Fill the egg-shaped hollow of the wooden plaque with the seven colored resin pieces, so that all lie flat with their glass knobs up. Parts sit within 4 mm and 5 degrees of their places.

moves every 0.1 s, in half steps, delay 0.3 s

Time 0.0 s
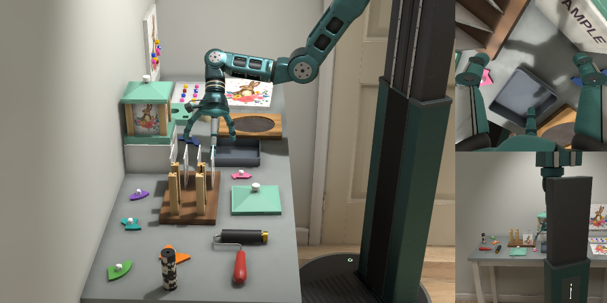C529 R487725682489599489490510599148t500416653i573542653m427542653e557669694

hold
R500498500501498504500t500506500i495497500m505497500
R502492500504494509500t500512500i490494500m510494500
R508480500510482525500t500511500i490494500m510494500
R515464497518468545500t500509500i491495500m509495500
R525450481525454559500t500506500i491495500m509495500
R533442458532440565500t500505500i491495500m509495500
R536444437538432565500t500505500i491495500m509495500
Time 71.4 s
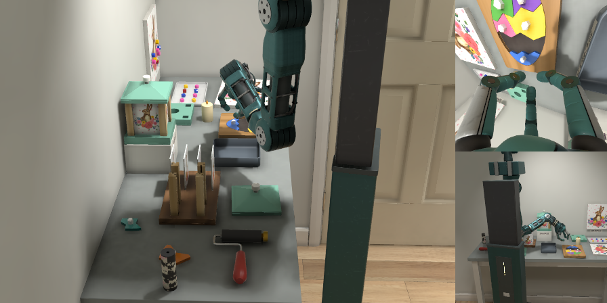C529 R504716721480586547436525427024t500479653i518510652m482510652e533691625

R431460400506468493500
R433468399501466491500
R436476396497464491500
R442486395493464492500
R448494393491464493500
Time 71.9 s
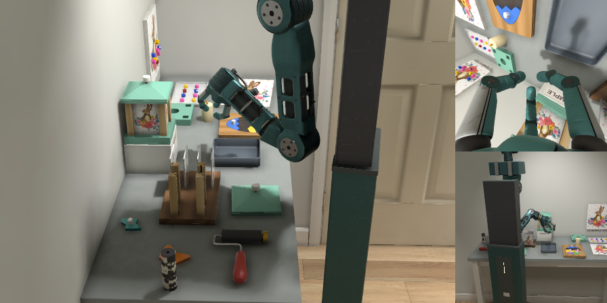C529 R488703693470580552455536418024t500479653i518510652m482510652e547690614

R451500395491464493500
R450500397489464493500
R443500404490466495500
R434500407490466495500
R426504414491468493500
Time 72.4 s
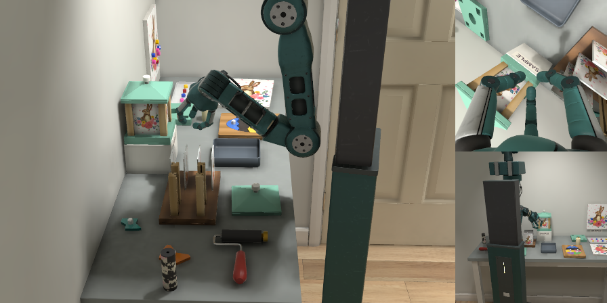C529 R473700664461585537486534407024t500479653i518510652m482510652e549690621

R419510419490472489500
R419518419492472484500
R422524416492472479500
R437532410493468475500
R453540406496464472500
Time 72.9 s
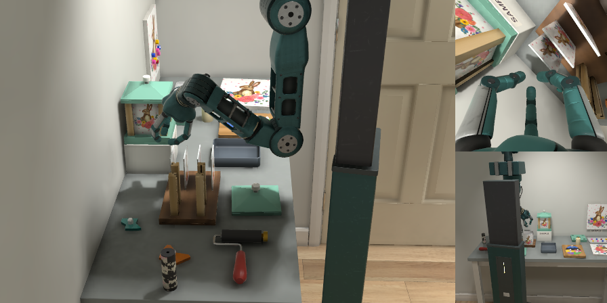C529 R455701640459590518516526405024t500479653i518510652m482510652e534691622

R464550407497460469500
R471556408497456469500
R475564420498456471500
R476570430499456475500
R483566453498466484500
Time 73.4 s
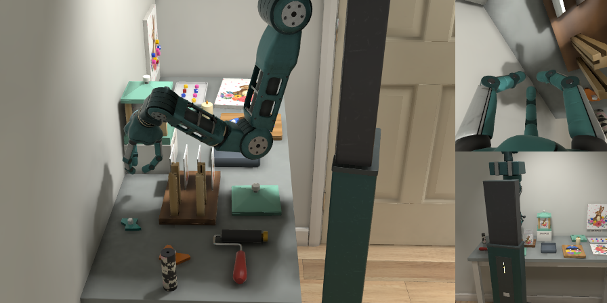C529 R440711615480598504549514414024t500479653i518510652m482510652e515688616

R491558476499480492500
R498540490499492496500
R501520497
R501508502
hold
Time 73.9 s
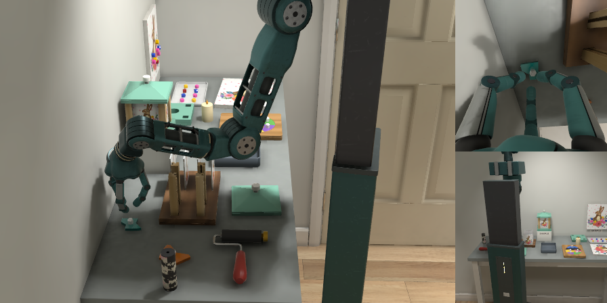C529 R435728599500600501576501435024t500479653i518510652m482510652e508686611

hold
hold
R500500500
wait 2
R501506497
R502514495
R501520497
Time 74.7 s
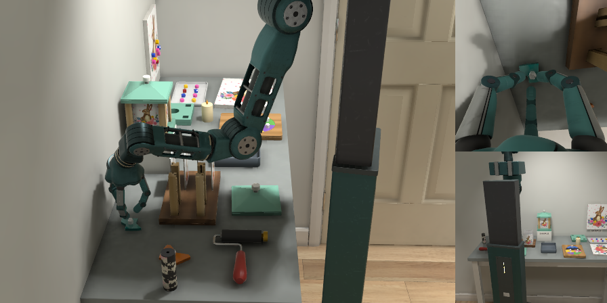C529 R435731599500600500577500436024t500479653i518510652m482510652e508686612

R500522500
R500520500
R500516500
R500510500
R500506500t500503500i499499500m502499500
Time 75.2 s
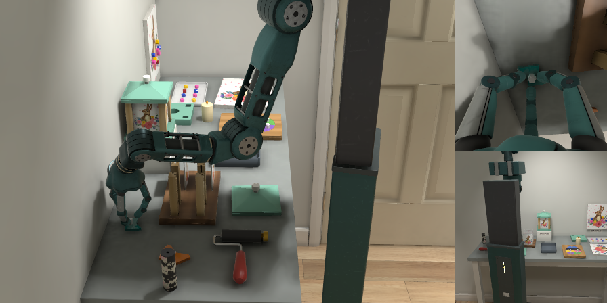C529 R435736598500600500577500436024t500479653i518510652m482510652e509686612

Rt500505500i497498500m504498500
Rt500505500
Rt500505500i497498500m504498500
Rt500505500i497498500m504498500
Rt500505500i497498500m504498500
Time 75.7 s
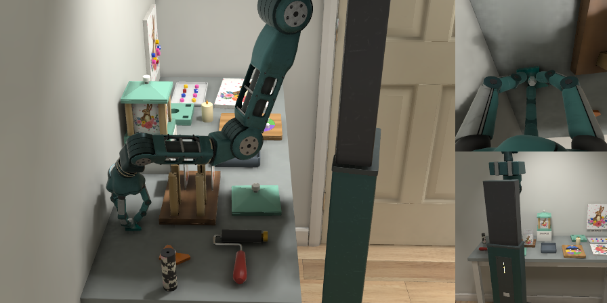C529 R435738598500600500577500436019t500483653i516509652m484509652e509686612

Rt500505500i499499500m501500500
Rt500503498i497498498m504498498
Rt500507496i490494495m511494494
Rt500511493i484491491m517491490
R500498500t500512493i484491491
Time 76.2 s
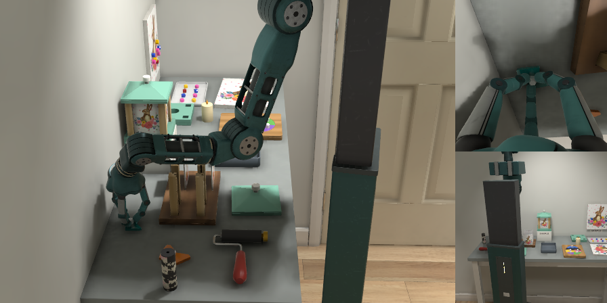C529 R435737598500600500577500436012t500489653i514508653m487508653e509686612

R500492500m516491490
R501482502498502501500
R501460508489512506500
R502440518480526509500
R507432536463548516500
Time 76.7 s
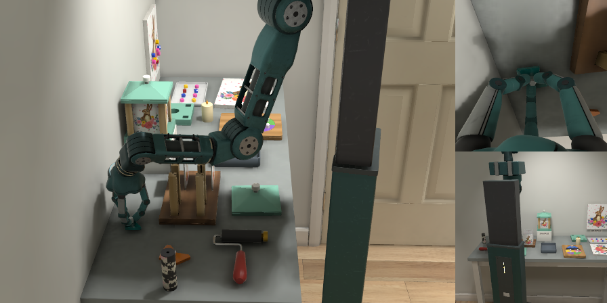C529 R435736598500600500577500436009t500490652i512507652m488507652e509686612

R509432554447568524500
R515432569439576526500
R521430575439576525500
R529432579442570521500
R536436581443566519500
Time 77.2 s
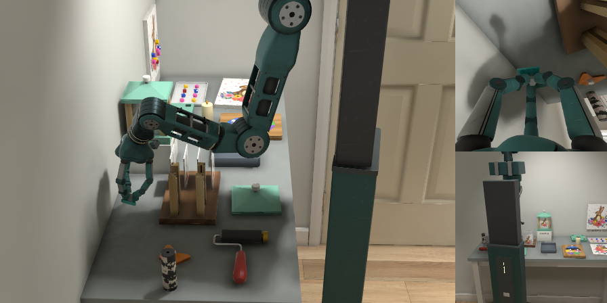C529 R436720606479594472545484412009t500490652i512507652m488507652e514688618

R551444581446564516500
R566454582447564511500
R578466578444564505500
R583476574444566504500
R583486574446572503500
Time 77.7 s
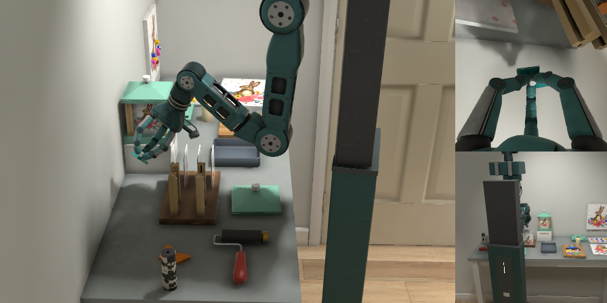C529 R446702628438564455494439421009t500490652i512507652m488507652e531691623

R577494576448580504500
R568500580450586503500
R562506582451588505500
R556512584453590505500
R552516585453590505500
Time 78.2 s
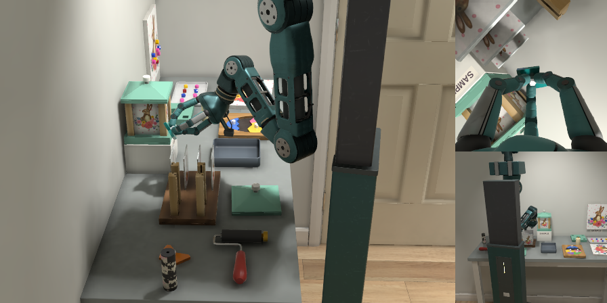C529 R467696649411542481462410478009t500490652i512507652m488507652e544690612

R551522581451590507500
R548526578450592510500
R544530573449590512500
R543530571448590515500
R541530570449588517500
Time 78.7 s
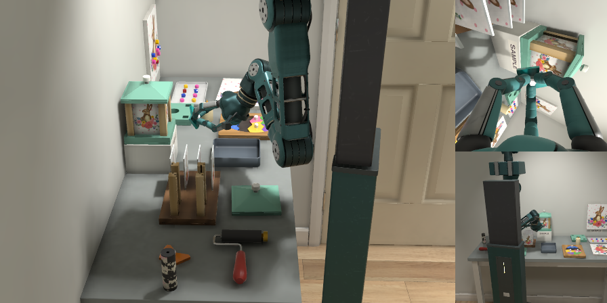C529 R481700673418542538480415548009t500490652i512507652m488507652e541688602

R537528567449588519500
R534526564448588521500
R532526559449586525500t500511494i484492490m516492490
R530526559450586527500i484492490m516492490
R528524558450586527500i484492491m516492491
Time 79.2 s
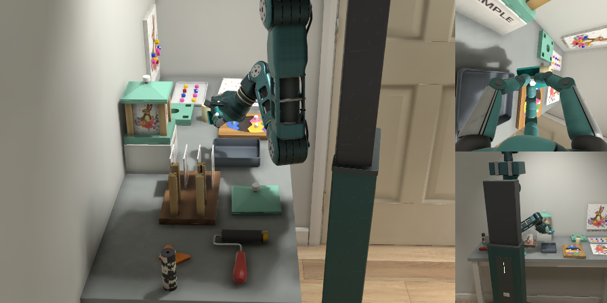C529 R493708693457559568546449573009t500490652i512507652m488507652e538689605

R527522556450588527500i484492491m516492491
R526520554450588527500i484492491m516492491
R524520553451590524500i484492491m516492491
R524520555453590524500i484492491m516492491
R524518555457592522500i484492491m516492491
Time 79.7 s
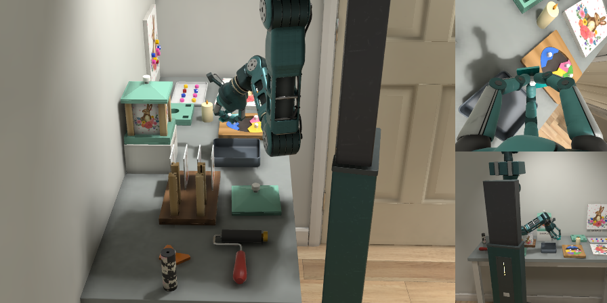C529 R502716709492584554597494525009t500490652i512507652m488507652e535691620

R526516554460592519500i484492491m516492491
R526514554466592517500i484492491m516492491
R526516554469588514500i484492491m516492491
R520528544478570510500i484492491m516492491
R513536529489548506500i484492491m516492491
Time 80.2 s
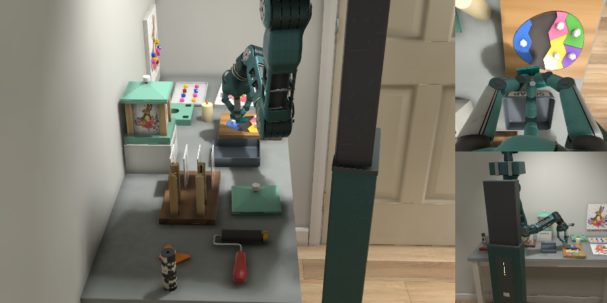C529 R509721723503599515581506442009t500490652i512507652m488507652e532689641

R507530512496524501500i484492491m516492491
R501516502i484492491m516492491
R499506498i484492491m516492491
Ri484492491m516492491
R500502500t500510495i484492491m516492491
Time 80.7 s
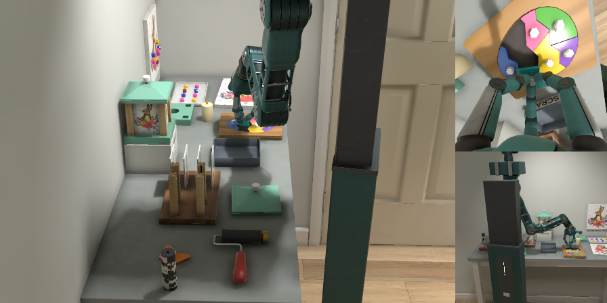C529 R513728731500600500545500411009t500490652i512507652m488507652e531686652

Ri484492491m516492491
Ri484493490m516492490
Ri484493490m516492490
Ri484493490m516492490
Ri484493491m516493490
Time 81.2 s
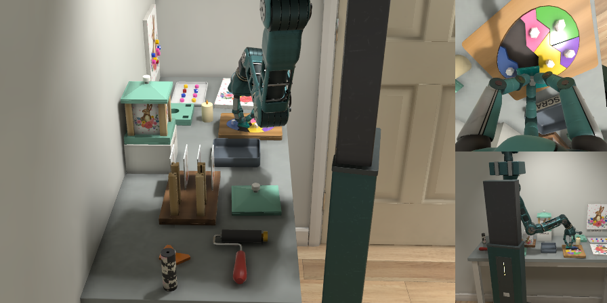C529 R513729731500600500546500411009t500489652i512507652m488507652e531686652

Ri484493491m516493490
R499506498i484493491m516493490
R499514498502498499500i484493491m516493491
R499516498i484493491m516493491
R500514500i484493491m516493491
R498510501i484493491m516493491
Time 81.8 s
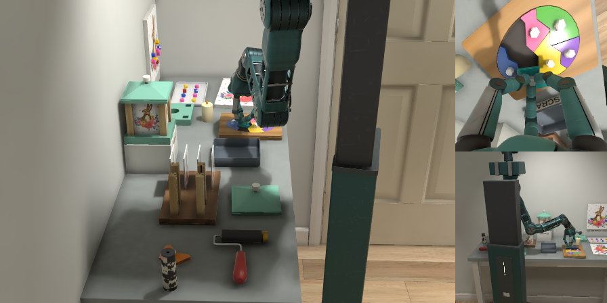C529 R513729731500600500546500411009t500489652i512507651m488507652e531686651

R500510500i484493491m516493491
R500508500i484493491m516493491
R500508500i484493491m516493491
R500506500i484493491m516493491
R499506498i484493491m516493491
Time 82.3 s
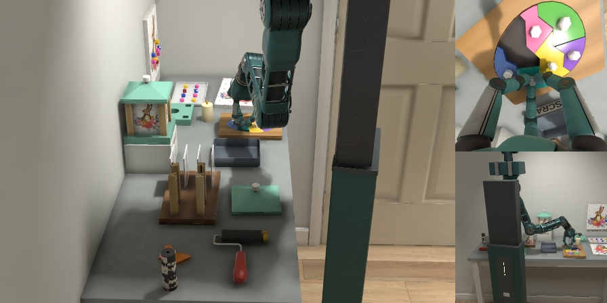C529 R513733731501600501546500411009t500489652i512507651m488507652e531686650

Ri484493491m516493491
Ri484493491m516493491
R500500500i484493491m516493491
Ri484493491m516493491
Ri484493491m516493491
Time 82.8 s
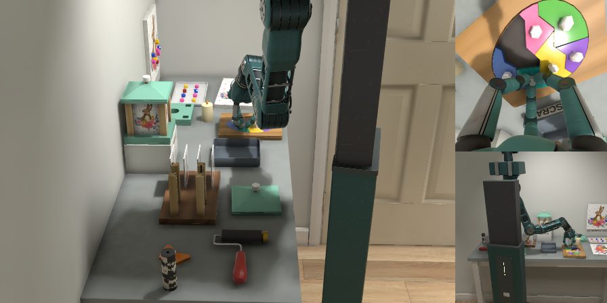C529 R513735731501600501546501411009t500489652i512507651m488507652e531686650

Rt500511494i484493491m516493491
Ri484493491m516493491
Ri484493491m516493491
Rt500508496i488495494m513495494
Rt500503499i496498498m504498498
Rt500499500i501500500m499500500
Rt500499500
Rt500498500i501501500m499501500
Rt500498500i502501500m498501500
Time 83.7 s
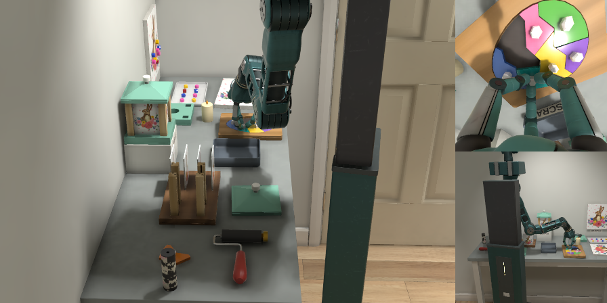C529 R513735731500600501546501411011t500489652i513508652m487507652e531686650

Rt500493500i505503500m495503500
Rt500493500m494503500
Ri503502500m496502500
Ri500500501
Rt500499500
R500492500
R497480499501498502500
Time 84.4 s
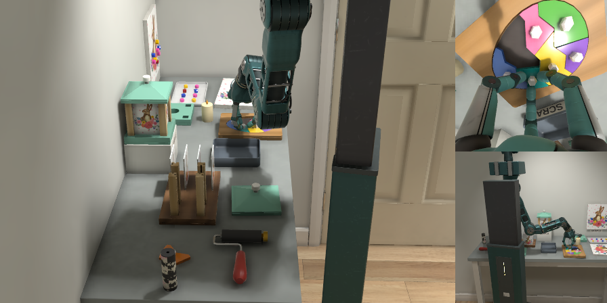C529 R513735731500600501546501411025t500480652i519511652m482511652e531686650

R489458487504492505500m501500500
R476442470508486510500
R455454440513476519500
R439470414520466525500
R436476400522464526500
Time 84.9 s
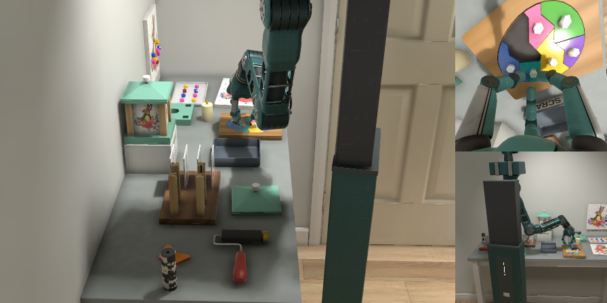C529 R511728729498600503550504413025t500479652i518510653m482511652e531687649

R439472397520466527500
R443468397517468524500
R448464398515470522500
R451460396510470522500
R453458396507468519500
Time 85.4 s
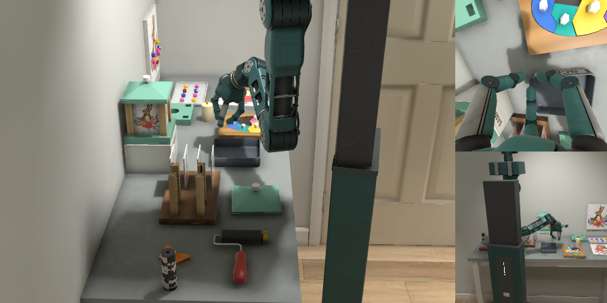C529 R495719705473595517569531435025t500479652i518510653m482510652e534691626

R454458398503466514500
R456458397500462511500
R457462401497460510500
R457466405495460508500
R454472408495458504500
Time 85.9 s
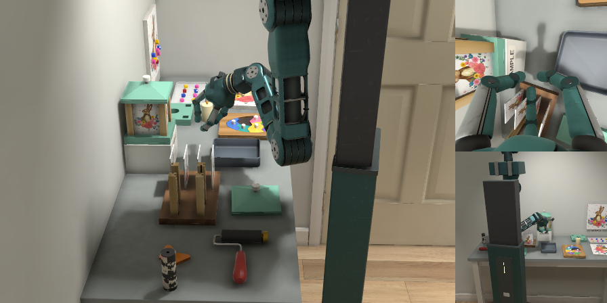C529 R482707677454588513579547460025t500479652i518510653m482510652e540689605

R450474410497456503500
R442476412498456505500
R437478410499456504500
R437484410499460504500
R440490407499464503500
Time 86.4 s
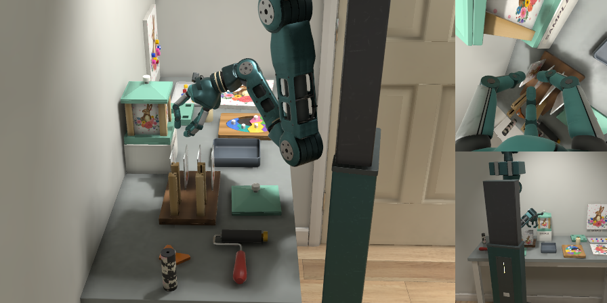C529 R469699651448585492586551492025t500479652i518510653m482510652e546688604

R448500400498466501500
R458508392499466498500
R470518390502466495500
R479526391504466492500
R487536396506468487500
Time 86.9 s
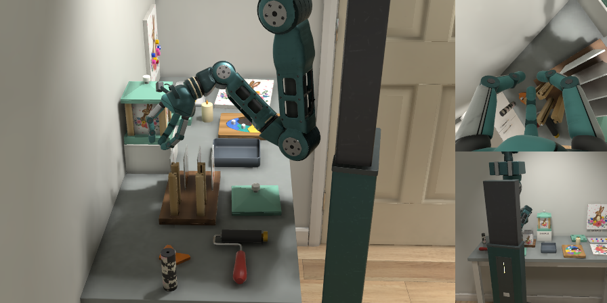C529 R454696624453585475582552522025t500479652i518510653m482510652e547690616

R495542400511468483500
R504550401517468481500
R514556403520468480500
R522558404524468478500
R531558405528470479500
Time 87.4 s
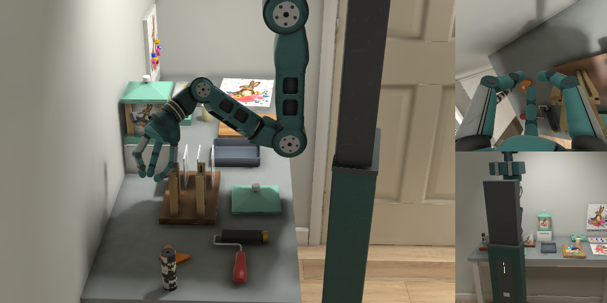C529 R452705595472591470577540550025t500479652i518510653m482510652e540691622

R540556406532470482500
R545554413529472487500
R537554438523478492500
R525552463513486495500
R513536483506494498500
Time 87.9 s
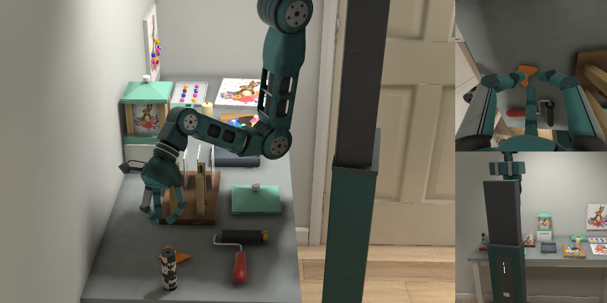C529 R461721570496600491563510577025t500479652i518510653m482510652e528691619

R505518496
hold
R499502503
hold
hold
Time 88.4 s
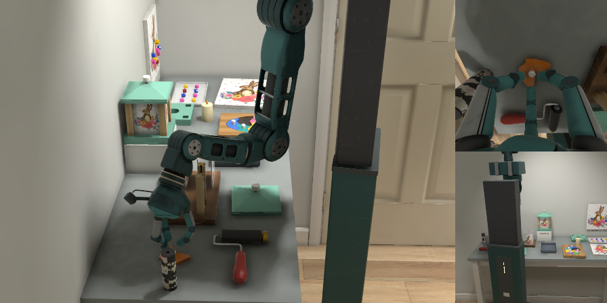C529 R466731563499600501556500583025t500479652i518510653m482510652e526690616

hold
R500510500499500498500
R499520498
R499526498
R500524500
R500518500
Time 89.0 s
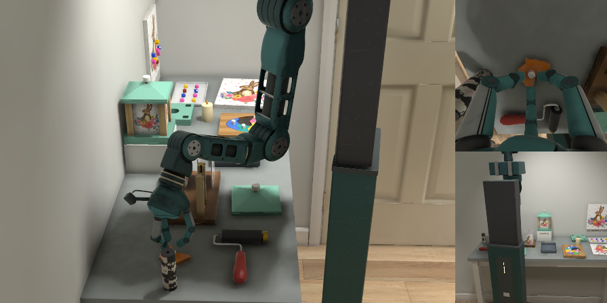C529 R465732563500600500556500583025t500479652i518510653m482510652e527690616

R500512500
R500508500
R500504500t500502500i497498499m501499500
Rt500505500i495497499m503498500
Ri495497500
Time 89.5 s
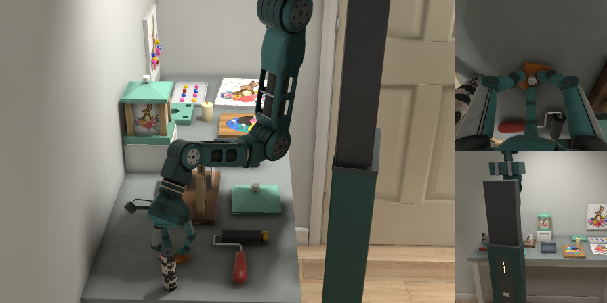C529 R465737563500600500556500583025t500479652i518510653m482510652e527691617

Rt500505500m503498500
Rt500499500i501500500m504498500
Rt500499500i499500500m500500501
Rt500504498i493496497m505497497
Rt500511495i487492493m511494493
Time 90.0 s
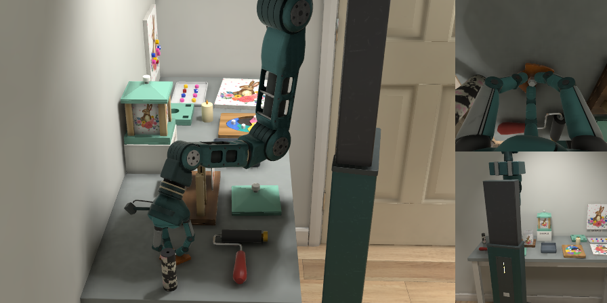C529 R465737563500600500556500583016t500485652i513508652m485509652e527691617

Rt500513494i484491490m515491491
hold
Rt500510495m513492492
R500492500i486492492
R499478503
